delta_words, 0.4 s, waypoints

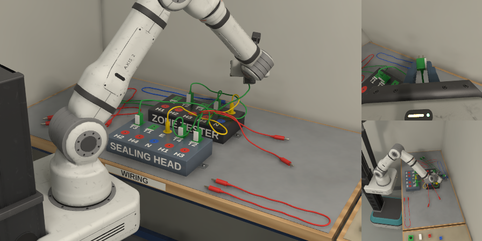R 211 632 1674, -4 43 90, 100 3 3, 24. Base. Camera 805, 1 43 90, 100 -2 0

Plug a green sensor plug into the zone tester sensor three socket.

R left 7 up 3 away 1 tipaway 1 ccw 15 tipright 24 close 23 B500500500
